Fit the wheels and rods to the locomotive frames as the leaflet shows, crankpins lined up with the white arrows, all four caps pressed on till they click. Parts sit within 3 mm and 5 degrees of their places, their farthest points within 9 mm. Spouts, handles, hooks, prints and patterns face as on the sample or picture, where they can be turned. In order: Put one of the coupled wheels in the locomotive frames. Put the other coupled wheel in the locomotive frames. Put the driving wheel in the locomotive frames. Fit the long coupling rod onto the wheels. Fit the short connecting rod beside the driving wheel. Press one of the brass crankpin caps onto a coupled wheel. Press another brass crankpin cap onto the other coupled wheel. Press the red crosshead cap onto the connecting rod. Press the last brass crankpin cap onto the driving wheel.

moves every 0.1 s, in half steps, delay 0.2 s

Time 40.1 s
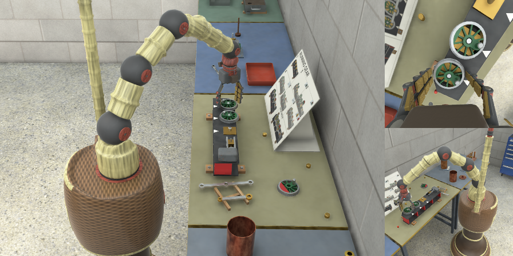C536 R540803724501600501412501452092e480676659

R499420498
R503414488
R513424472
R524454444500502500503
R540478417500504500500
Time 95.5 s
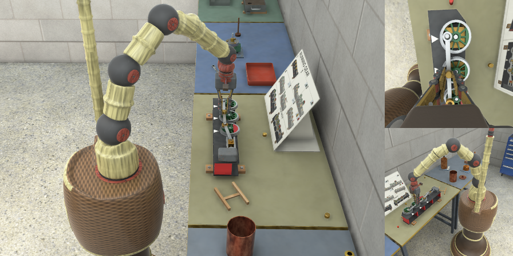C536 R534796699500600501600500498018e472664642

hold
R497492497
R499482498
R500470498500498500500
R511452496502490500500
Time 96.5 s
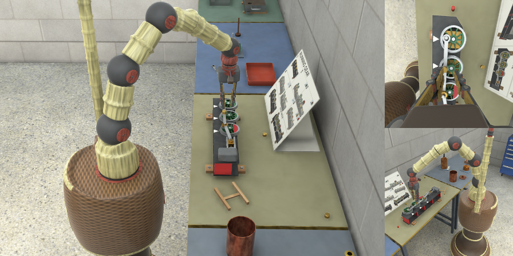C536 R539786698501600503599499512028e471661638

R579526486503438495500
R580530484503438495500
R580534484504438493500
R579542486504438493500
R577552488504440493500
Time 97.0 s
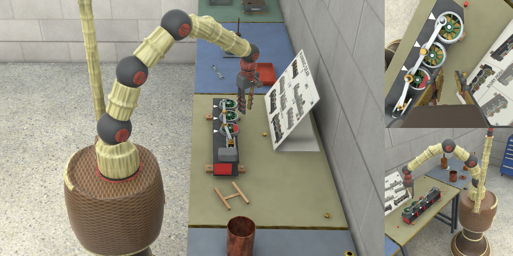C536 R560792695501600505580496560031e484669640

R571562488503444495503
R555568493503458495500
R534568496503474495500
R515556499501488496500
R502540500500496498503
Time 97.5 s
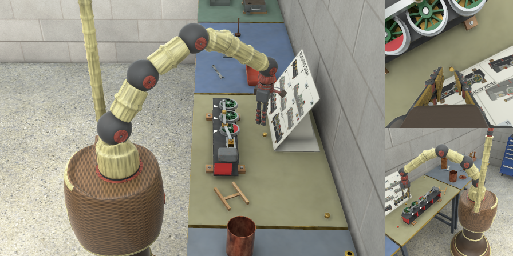C536 R579806692502600508542492590031e499683641

R498526501
R498516500500500498500
R499508498
R499504498
hold
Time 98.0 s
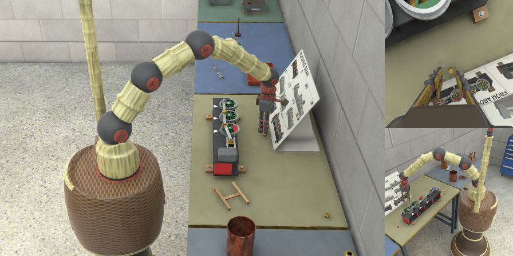C536 R581817692503600509536491593034e503690643

hold
hold
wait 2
R498500500498504500500
R501502504496508501500
R502508509493514504500
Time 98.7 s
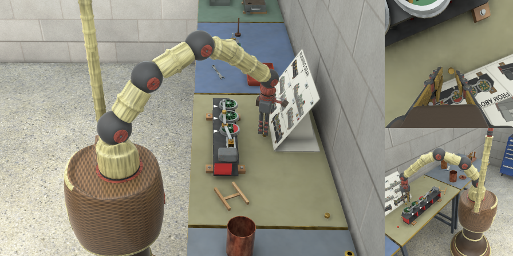C536 R581818692503600509536491593034e503690643

R504514511491520504500
R502524509491518504500
R501526506495514503500
R500520500498508501500
R499512498
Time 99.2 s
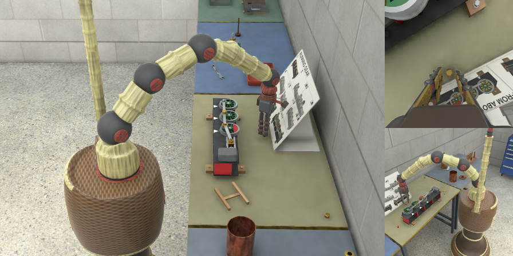C536 R582822695501600502548498588034e505695647

R499504498
hold
hold
R499496498500500500474
hold
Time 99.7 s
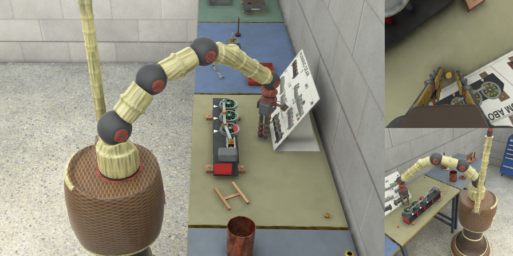C536 R582826695500600501551499586034e507699649

hold
hold
hold
hold
hold
hold
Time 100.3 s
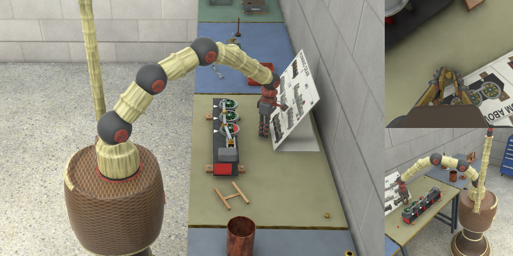C536 R582826695500600501551499586018e507699649

hold
hold
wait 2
R499482498
R498466500
R496436501500502500500
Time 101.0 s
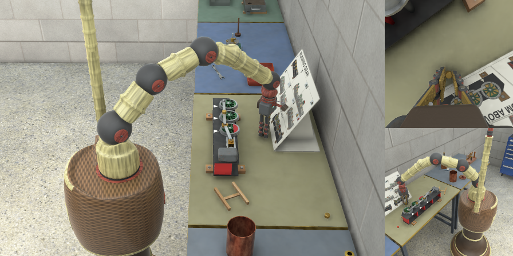C536 R582826695500600501551499586018e507698649

R489414504500506500500
R477400511500514500500
R460404519500524500500
R441416531500534502500
R429430539500544502500
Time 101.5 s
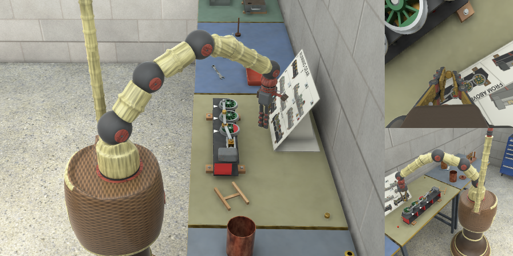C536 R579808697500600501557499582018e499686647

R417448546500550502500
R413458547500554500500
R410466548500556502500
R410466550501558502500
R410470550501558502500
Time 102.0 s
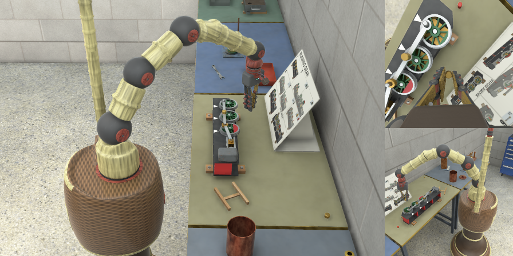C536 R562794707501600501582499557018e488677649

R413472547500554500500
R422478541500548500500
R434486534501540502500
R455498524501528502500
R472510512500518502500
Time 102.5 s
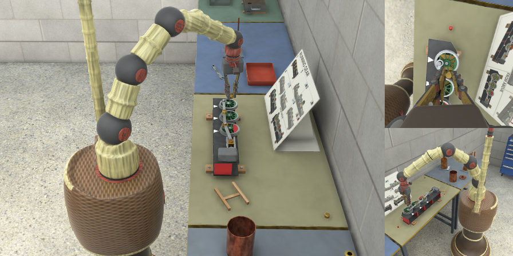C536 R539788721501600501600499509018e474670652

R487514503
R496512499
R499506498502500500500
R499504498
Re508498510
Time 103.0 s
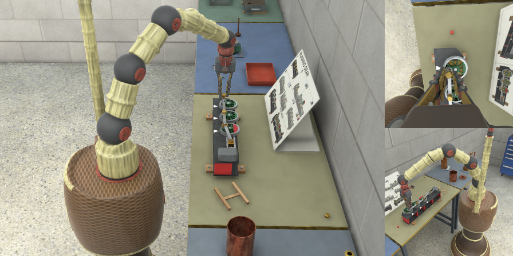C536 R534790725500600501600500498018e473671654

hold
R499496498
hold
hold
hold
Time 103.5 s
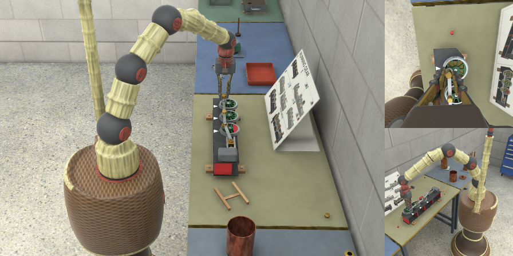C536 R534791725500600502600500498018e474670654

R499500498
R499504498
R499504498
R499502498
hold
hold
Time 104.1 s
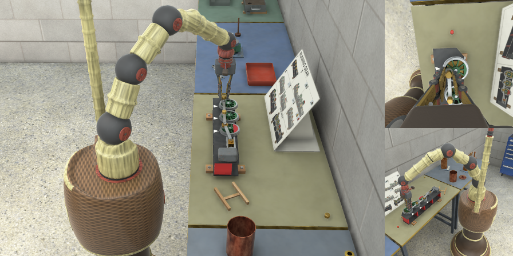C536 R534793725500600502600500498018e474671655

R499496498
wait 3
R499498498499502498500
R499500498
R497502497
R497502497
hold
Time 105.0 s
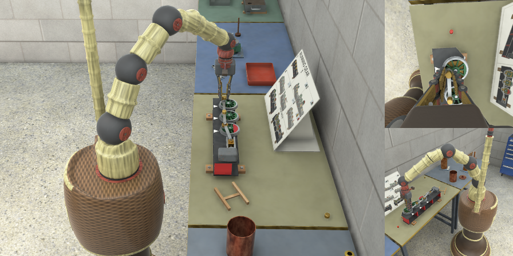C536 R535793725501600501600499497018e474671655

R499498498
R498498500
R500498500
R500498498
R499498496
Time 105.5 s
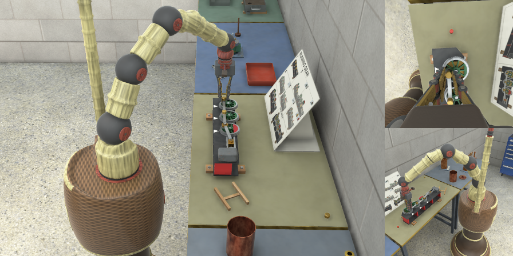C536 R534794725501600501600499497018e474672656

R498500493
R497500495
hold
R498498500
R498502500
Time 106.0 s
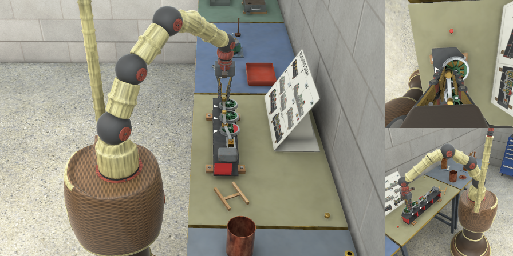C536 R534795724501600501600499497018e474672655

R499504498
hold
hold
R499502498
R499506498
R499510498
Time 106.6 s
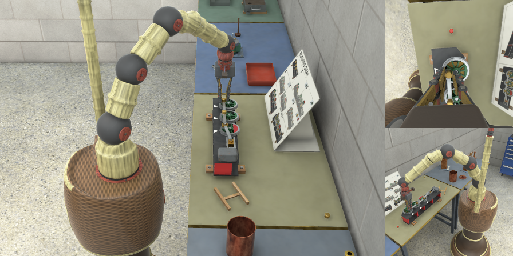C536 R535796724501600501600499497018e475672656

R499514498
R499518498
R499522498
hold
hold
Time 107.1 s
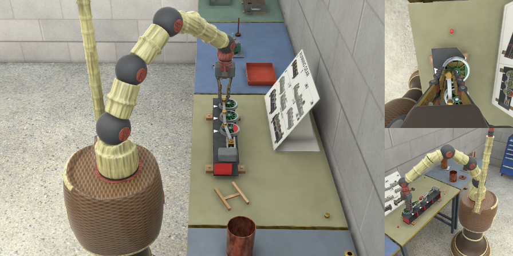C536 R534796724500600501600500497018e475673656

R499510498
R499498498500500500510
R499496498
hold
hold
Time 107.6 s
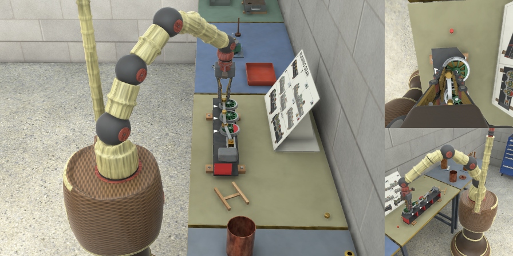C536 R534796724500600501600500497018e475673656

hold
hold
hold
hold
R497492497
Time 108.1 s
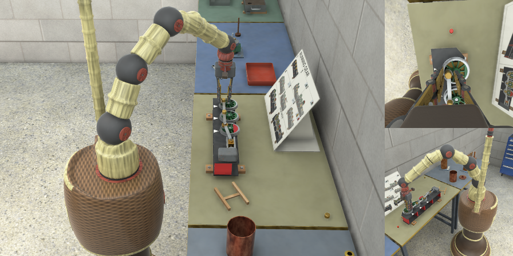C536 R535796725500600501600500497028e475672656

R499480498
R498466500
R501450513
R501446529500500500503
R506470559
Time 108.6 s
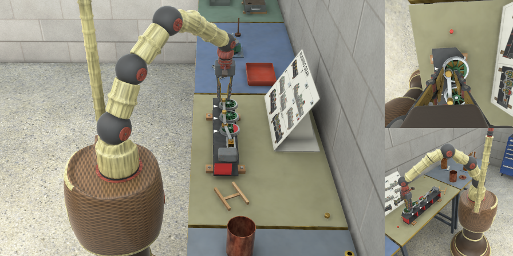C536 R535793725500600501600500497028e474671655

R511504585500500500504
R512538597
R514552596500498500505
R510566587502498500500
R509572574
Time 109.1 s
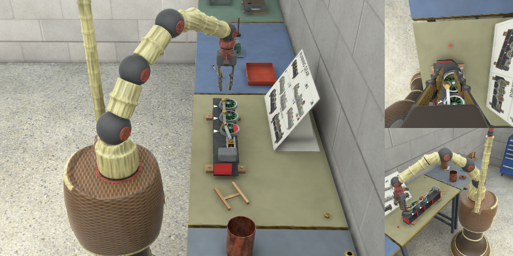C536 R537790741500600501600500497031e477679664

R504578552
R502576533
R501564515
R499548504
R499530498
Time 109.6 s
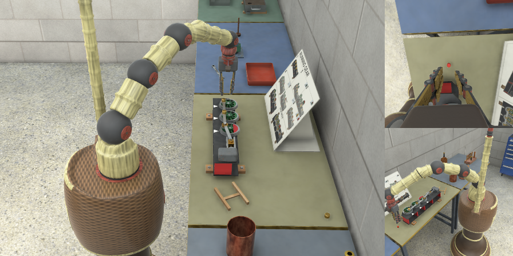C536 R540809758499600501600501498033e483699678

R499516498
R499508498
R499504498
hold
R499498498
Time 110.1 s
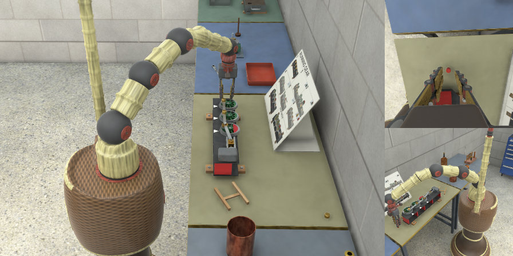C536 R540817759500600502600500498033e484704680

hold
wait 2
R497504497500500500497
R497514497
R496526499
R498530500
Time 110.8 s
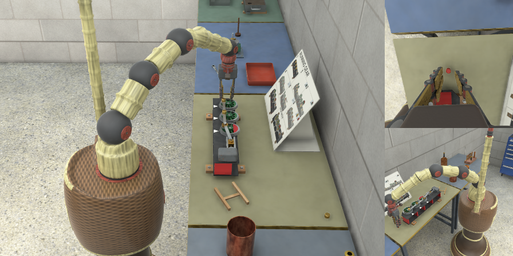C536 R540818759500600502600500498033e484704680

R499526498
R497514495
R497504495
hold
hold
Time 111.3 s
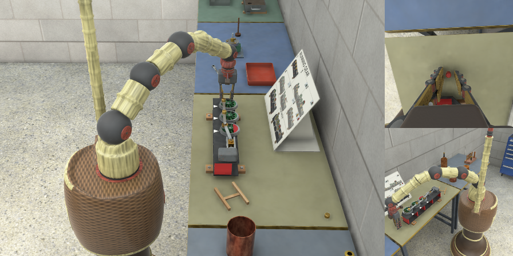C536 R540825759500600501600500497030e485708682

R499496498500500500470
hold
hold
hold
hold
hold
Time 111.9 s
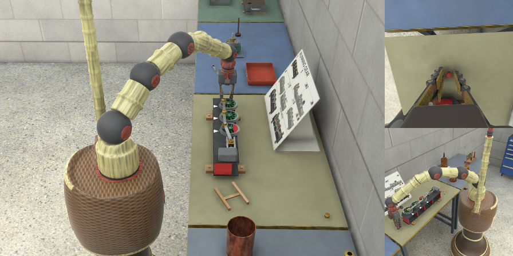C536 R540826759500600501600500497025e485709682

hold
hold
hold
hold
hold
